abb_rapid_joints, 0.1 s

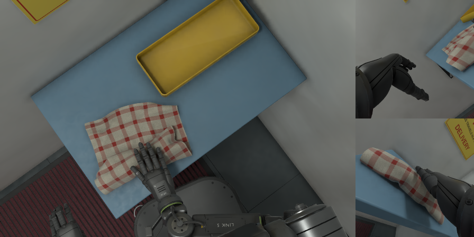R joints -10 14 -67 103 -65 -67 81, 302 29 15, 43 1 -90, 90 3 44, 25, tips 47 87 62, 22 120 81, 4 129 86, -15 121 82, -33 102 74. L joints -36 65 -43 136 -62 -67 104, 267 253 91, 45 8 -89, -89 -8 -46, 74, tips 13 5 105, 17 -80 107, 3 -83 105, -11 -83 102, -23 -82 89. Torso joints 872. Base. Camera 257 -40 1296, 12 -4 -99, -40 -92 -1
T_ROB_R: MoveAbsJ [-9.6,14.0,-66.8,103.3,-65.1,-67.0,81.4], vmax, fine, tool0;
T_ROB_R: g_MoveTo 24.8;
T_ROB_R: Set_thumb [47.2,87.2,62.4];
T_ROB_R: Set_index [22.1,120.1,81.0];
T_ROB_R: Set_middle [3.8,129.1,85.6];
T_ROB_R: Set_ring [-14.5,121.3,82.1];
T_ROB_R: Set_little [-33.1,101.7,73.7];
T_ROB_L: MoveAbsJ [-35.6,64.6,-43.0,135.8,-61.9,-67.5,103.7], vmax, fine, tool0;
T_ROB_L: g_MoveTo 74.2;
T_ROB_L: Set_thumb [12.7,5.0,104.7];
T_ROB_L: Set_index [17.2,-80.5,106.8];
T_ROB_L: Set_middle [3.3,-83.1,105.5];
T_ROB_L: Set_ring [-10.8,-83.3,102.4];
T_ROB_L: Set_little [-23.2,-82.1,88.8];
Set_torso [871.6];
Set_base [0.0,0.0,0.0];

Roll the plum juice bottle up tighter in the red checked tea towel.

T_ROB_R: MoveAbsJ [-10.8,13.2,-65.4,101.1,-66.9,-64.9,82.7], vmax, fine, tool0;
T_ROB_R: g_MoveTo 24.9;
T_ROB_R: Set_thumb [47.0,87.4,62.3];
T_ROB_R: Set_index [22.0,120.2,81.0];
T_ROB_R: Set_middle [3.8,129.2,85.5];
T_ROB_R: Set_ring [-14.4,120.9,82.5];
T_ROB_R: Set_little [-33.5,103.4,71.3];
T_ROB_L: Set_thumb [12.6,4.6,104.4];
T_ROB_L: Set_index [17.3,-83.3,105.6];
T_ROB_L: Set_middle [3.5,-83.0,105.2];
T_ROB_L: Set_ring [-10.9,-82.7,102.7];
T_ROB_L: Set_little [-23.5,-82.4,88.8];
